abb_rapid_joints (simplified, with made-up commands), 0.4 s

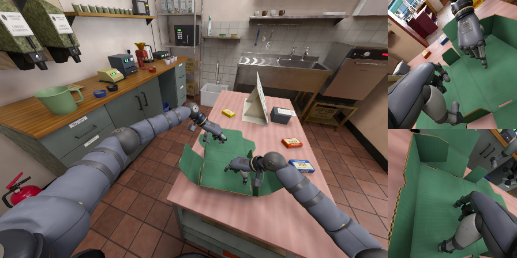R joints 36 35 -46 101 61 -66 -20, 509 -98 16, 1 0 -100, 46 89 0, 59, tips 13 -4 124, 14 97 126, 6 43 73, -10 41 65, -22 39 58. L joints 74 19 -75 57 109 -65 -62, 626 22 99, 1 -10 -99, -2 99 -10, 29, tips 16 -17 107, 16 -77 107, 7 -43 74, -10 -40 66, -22 -39 59. Torso joints 656. Base. Camera 130 19 598, 75 17 -64, 23 -97 0
T_ROB_R: MoveAbsJ [36.2,35.0,-46.1,101.1,61.0,-66.2,-19.5], v10, fine, tool0;
T_ROB_R: g_MoveTo 58.8;
T_ROB_R: Set_thumb [13.4,-4.0,124.3];
T_ROB_R: Set_index [13.8,96.5,125.7];
T_ROB_R: Set_middle [6.4,43.2,73.0];
T_ROB_R: Set_ring [-9.9,40.7,64.7];
T_ROB_R: Set_little [-21.5,39.5,58.4];
T_ROB_L: MoveAbsJ [73.6,18.8,-75.0,56.7,108.5,-64.9,-61.5], v10, fine, tool0;
T_ROB_L: g_MoveTo 28.6;
T_ROB_L: Set_thumb [15.6,-16.7,106.9];
T_ROB_L: Set_index [16.4,-77.3,107.2];
T_ROB_L: Set_middle [6.6,-43.4,73.8];
T_ROB_L: Set_ring [-10.0,-40.1,66.1];
T_ROB_L: Set_little [-21.7,-39.1,59.3];
Set_torso [655.7];
Set_base [0.0,0.0,0.0];

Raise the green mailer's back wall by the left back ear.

T_ROB_R: MoveAbsJ [35.7,34.6,-46.8,99.6,60.7,-66.0,-20.2], v30, fine, tool0;
T_ROB_R: g_MoveTo 58.3;
T_ROB_R: Set_thumb [15.2,-3.6,124.6];
T_ROB_R: Set_index [14.9,96.7,125.5];
T_ROB_R: Set_middle [6.4,43.2,73.1];
T_ROB_R: Set_ring [-9.9,40.7,64.8];
T_ROB_R: Set_little [-20.8,39.5,57.6];
T_ROB_L: MoveAbsJ [74.4,17.1,-75.7,48.4,108.2,-71.5,-64.7], v100, fine, tool0;
T_ROB_L: g_MoveTo 19.6;
T_ROB_L: Set_thumb [16.6,-22.7,105.9];
T_ROB_L: Set_index [16.5,-70.7,107.7];
T_ROB_L: Set_middle [6.6,-43.5,73.2];
T_ROB_L: Set_ring [-10.1,-40.9,65.2];
T_ROB_L: Set_little [-21.1,-39.1,59.1];
Set_torso [654.8];
